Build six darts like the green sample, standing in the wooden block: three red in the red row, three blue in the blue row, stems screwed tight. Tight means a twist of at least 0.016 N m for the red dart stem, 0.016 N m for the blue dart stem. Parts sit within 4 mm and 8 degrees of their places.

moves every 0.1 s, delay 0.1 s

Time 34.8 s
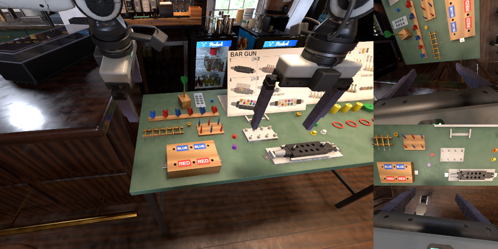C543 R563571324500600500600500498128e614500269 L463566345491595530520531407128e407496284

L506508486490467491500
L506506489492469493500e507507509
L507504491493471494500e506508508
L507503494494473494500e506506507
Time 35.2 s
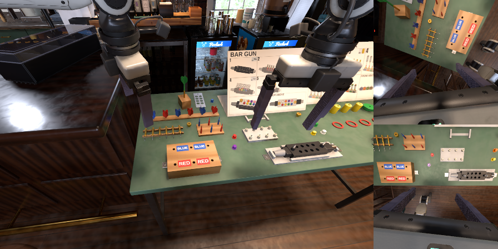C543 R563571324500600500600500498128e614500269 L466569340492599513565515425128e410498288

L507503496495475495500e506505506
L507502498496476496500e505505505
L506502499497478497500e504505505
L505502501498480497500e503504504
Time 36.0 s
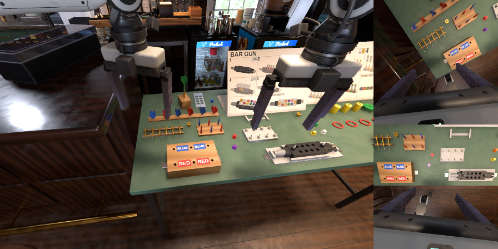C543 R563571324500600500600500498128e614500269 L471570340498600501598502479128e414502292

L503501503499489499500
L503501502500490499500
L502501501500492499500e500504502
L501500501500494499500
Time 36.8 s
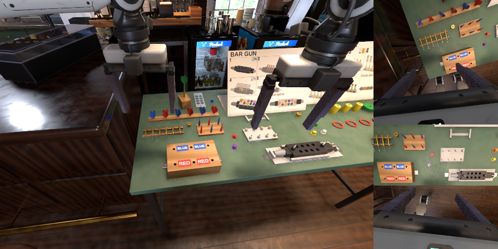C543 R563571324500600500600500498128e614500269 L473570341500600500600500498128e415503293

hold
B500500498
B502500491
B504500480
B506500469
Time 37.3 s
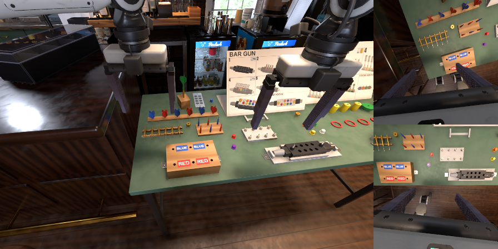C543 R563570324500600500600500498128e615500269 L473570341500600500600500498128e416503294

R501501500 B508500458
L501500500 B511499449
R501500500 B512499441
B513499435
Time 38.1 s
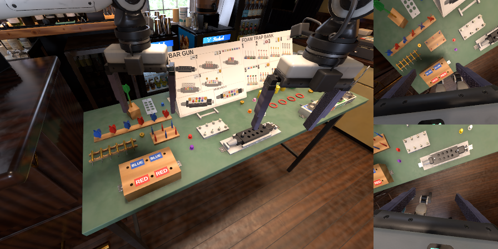C543 R563571324500600500600500498128e616500266 L473571341500600500600500498128e418503296

B515499424
B514499428
B513499433
B512499438
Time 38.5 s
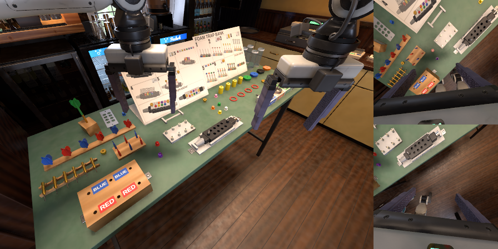C543 R563571324500600500600500498128e616500267 L473571341500600500600500498128e418503296

B511500445
B509500454
B507500464
R499500500 B505500475
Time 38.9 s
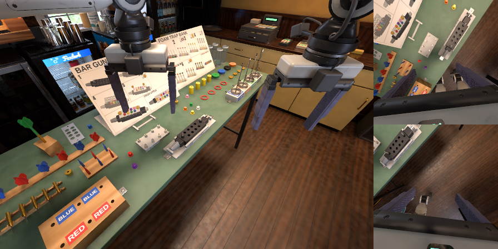C543 R563571324500600500600500498128e615500268 L473571341500600500600500498128e416503294

L499500499 B503500486
R498500501 L498500500 B501500497
B501500508
B503500518
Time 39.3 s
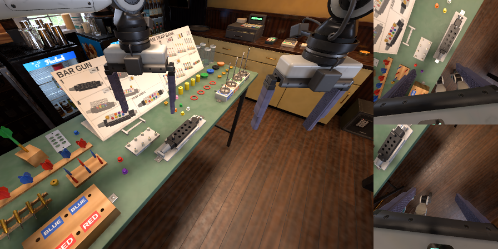C543 R563571324500600500600500498128e613500270 L473571341500600500600500498128e415503292

R500500500 B504500528
R500500501 L499501500 B505500537
B507500546
R498500500 B508500555
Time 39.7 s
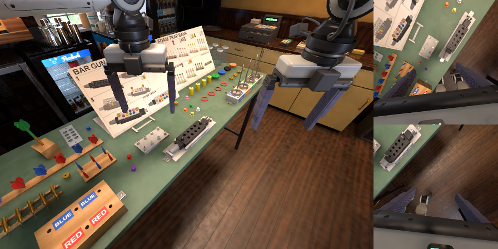C543 R563571324500600500600500498128e613500272 L473571341500600500600500498128e413503292

L499500501 B509501562
L499500500500499500500 B509501568
B510501572
B510501575
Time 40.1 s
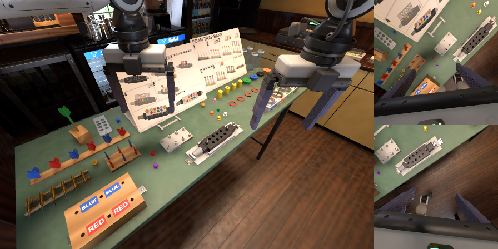C543 R562571324500600500600500498128e612500274 L473571341500600500600500499128e412503291

B511501577
B511500578
B511500578
B510501575
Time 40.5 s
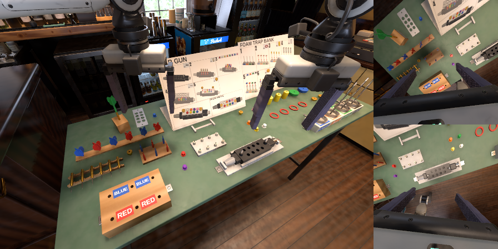C543 R562571324500600499600500498128e612500274 L473571341500600500600500499128e412503290

B510501571
B509501566
B508500560
B507500553
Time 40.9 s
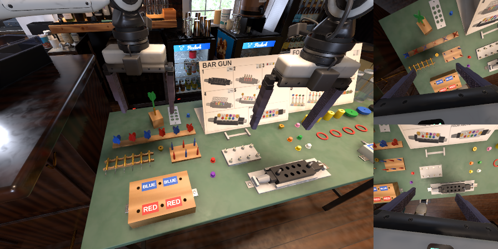C543 R562571324500600499600500498128e614500270 L473571341500600500600500499128e415503293

B506500545
B505500535
R501500500 B504500525
L501500500 B502500515
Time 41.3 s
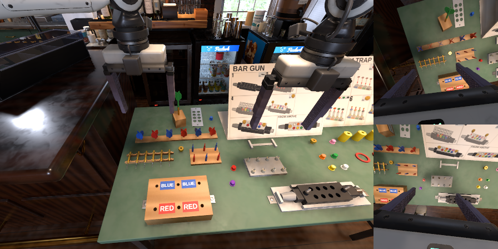C543 R562571324500600499600500498128e614500270 L473571341500600500600500499128e415503293

R502500499 L502500500500501500500 B501500506
hold
hold
hold
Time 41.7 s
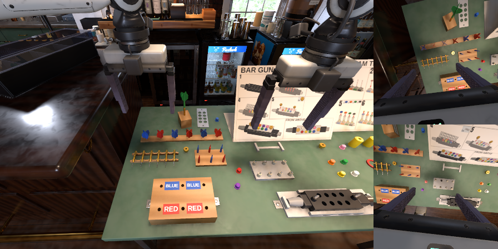C543 R563571324500600500600500498128e614500269 L473571341500600500600500498128e415504293

hold
R495504501500499500460 L502505499498500500460
R488509503500498500460 L506513498495500500460
R478517505500497500460 L510524496490499500460
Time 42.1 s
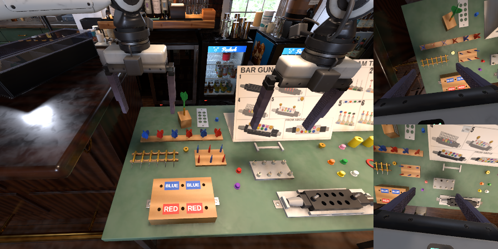C543 R561572325500600500600500499128e612501272 L474572341500600498600500498128e416505294

R470523507500496500500 L513533495486499500500
R462529509500495500500 L517541494483499500500
R458533510501494501460e470506528 L519545492482499501460e538535518
R462535509501494501460e471508525 L519547492482499501460e543539515
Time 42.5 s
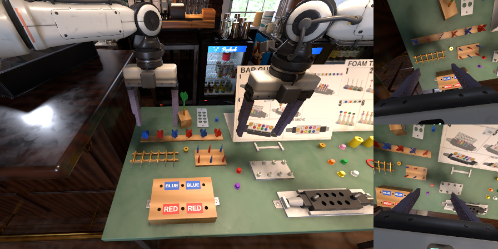C543 R547583328501600499600499506078e602503282 L480588338500597475600500500079e430518302

R469534507501495501460e476511522 L519545493483499500460e546544509
R479533504501497501471 L515541495486500500467e543542504
R488531502 L510536497491500500500
R495526501 L506528498495499500500
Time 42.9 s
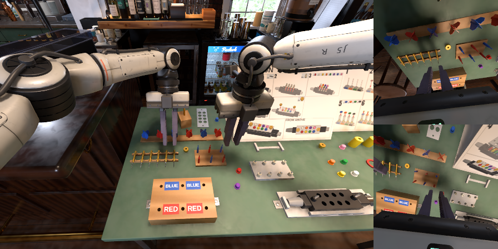C543 R535598330500600500599500512020e593508290 L487607335500588452600500500018e449537305

R499519501 L502520500
R500510500 L500510501
R500503499500499500500
hold
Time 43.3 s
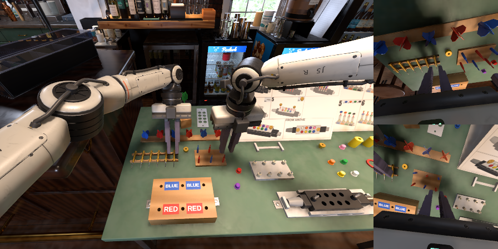C543 R534605330500600500599500513020e593511292 L488614334500586450600500501018e452541304

R500500500500500500500 L500500501
hold
hold
R500503500 L500501500
R501507500 L500503500
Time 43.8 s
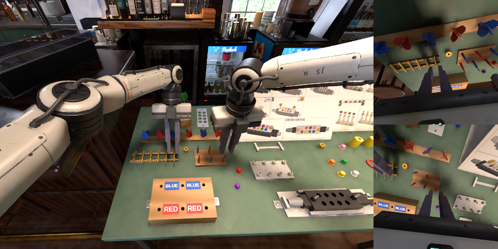C543 R534606330500600500599500513020e593511292 L488614335500587450600500501018e452541304

R501514500 L501506501500499500500
R500519501 L501508501
R500521500 L501509501500499500500
R501520500 L500510501500499500500
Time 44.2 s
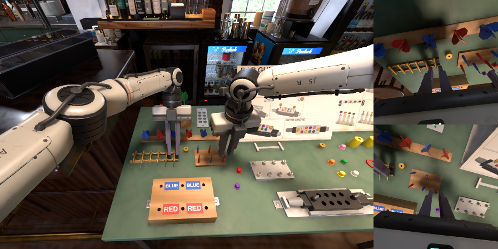C543 R534613330500600500599500513020e592515293 L489617335501587450600500502018e454544304

R501516500 L500509500500499500500
R500512500e497503502 L501508500
R499510500 L501506500
R500507500 L500505500
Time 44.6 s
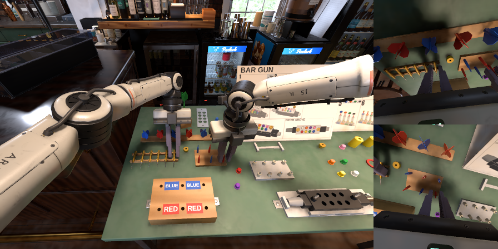C543 R534619330500600500599500513020e591517295 L489621335501586450600500503018e455546303

hold
R500501500
R500500500500500500480 L500500500500500500482
hold
L500500500
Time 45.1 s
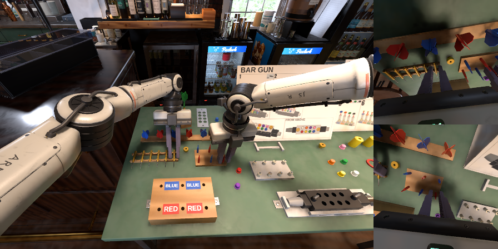C543 R534620330500600500599500513020e591518295 L489622335501586450600500503018e456547303

hold
hold
hold
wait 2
R500495500 L500496500
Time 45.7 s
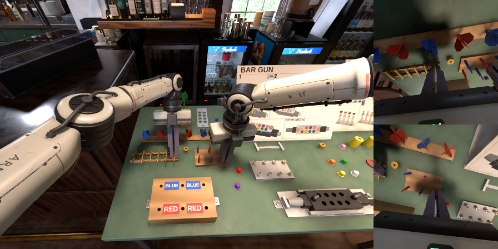C543 R534620330500600500599500513006e591518295 L489622335501586450600500503007e456547303

R500488500 L500492500501500500500
R500479500 L500487501503501500500
R500471500 L501483501506503500500
R499465500500498500500e503492496 L502482500511506499500e469466504
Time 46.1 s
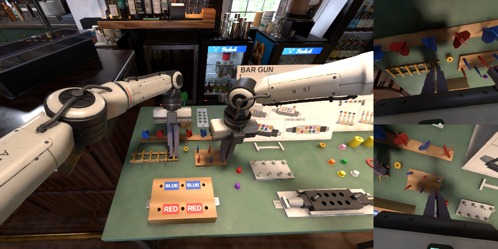C543 R534615330500600500599500513006e592515294 L489618335501588452600500502007e452543304

R498463500500495500500e502482492 L503482500515509499500
R498462500499492500500e499479492 L504483500519511498500
R497461500499488500500e499483493 L506484500523513497500
R496460500500485500500 L507484500526515495500
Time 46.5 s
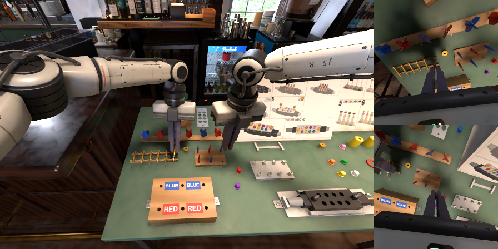C543 R534596331500600500597500523006e593506289 L491610336497597478599500487007e435523304

R495456501500482500500 L509482499528516493500
R494453502500480499500 L511480499529517491500
R492454501500479499500 L513479499529518489500
R490458501500481500500e490486497 L514478498528518487500
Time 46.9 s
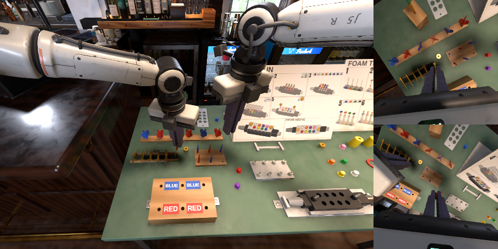C543 R531576331500600500587500549006e592501287 L495601336508597522593500463007e420510298

R488467501500485500500e487488499 L514477497527518484500
R483476501500489500500e484492502 L515476496526518483500
R478487501500494500500e481495505 L515476495524518482500
R476495501e479497506 L515477495522516482500
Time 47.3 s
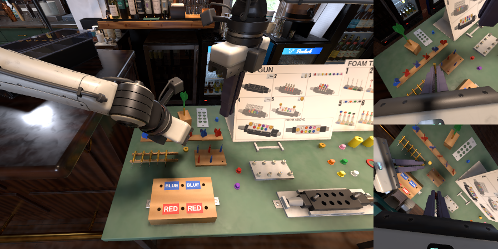C543 R525563331500600500575500566006e585497288 L501591335540576552579500439007e403512291

R474499501500499500500e478499507 L512479495518513483500
R473500501e478500506 L509484496513510487500
R474501501e478500505 L504492499507505493500
R477501500 L501498500503502498500
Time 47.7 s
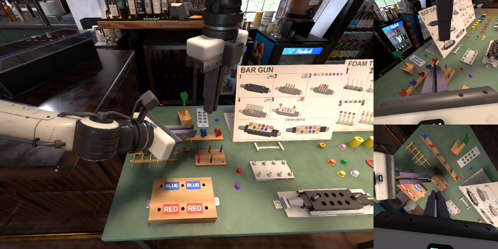C543 R515562332500600500574500568006e577496290 L506584332562553557568499427007e393523287

R481500500 L500500501
R486500501
R493500501
R498500500
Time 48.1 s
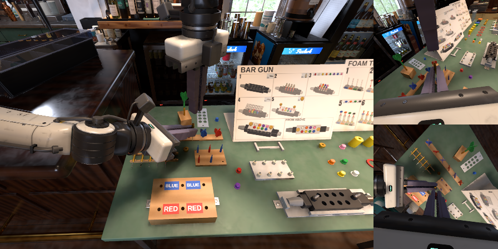C543 R506563332500600500574500567006e569497292 L506583333565550558567500425007e391525287

hold
hold
R500502500
R500506500
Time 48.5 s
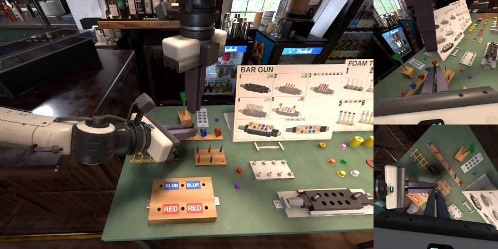C543 R505562332500600500574500567006e569497292 L506583333564550558567500425007e391525287

R500510501
R499513501
R499515501
R499516501
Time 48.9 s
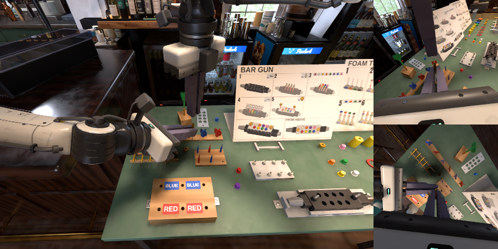C543 R505567332500600500574500567006e569499293 L506583333564550558567500426007e391525287

R500513501
R500509500
R500507500
R500506500
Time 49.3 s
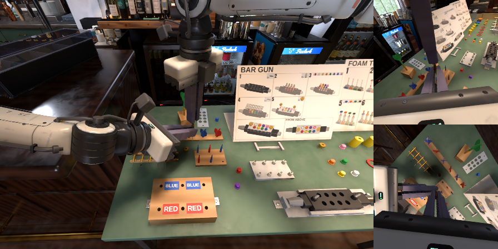C543 R505572332500600500574500567006e570501294 L506583333564550558567500425007e391525287

R500504500
R500503500500504500500
R500503500500525500500e497493497
R500501500500547500500
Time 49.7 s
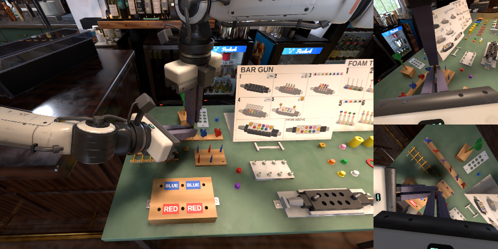C543 R505574332500600500579500562006e569500294 L506584333564551557567500426007e392525287

R500498499500557500500
R500495499500554500500e494486493
R499496500499533501500e495490494
R499498500499512501500e498497498
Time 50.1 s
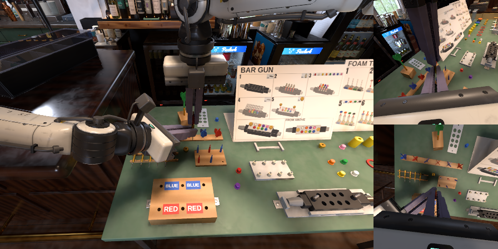C543 R505573332501600500599500489006e567495291 L506583333565550558567500425007e391525286

L500502500
hold
R499499500500503500500
R499500500500524500500
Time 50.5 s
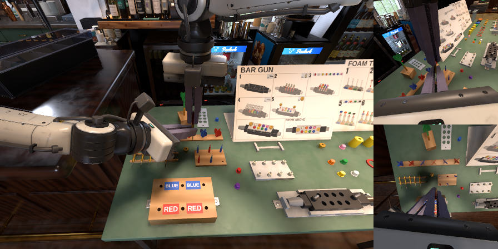C543 R505573332500600500599500484006e567495291 L506583333564550558567500426007e391525286

R499502500500547501500
R500501500500557501500e493488492
R500500500500558500500
R499500500500558500500
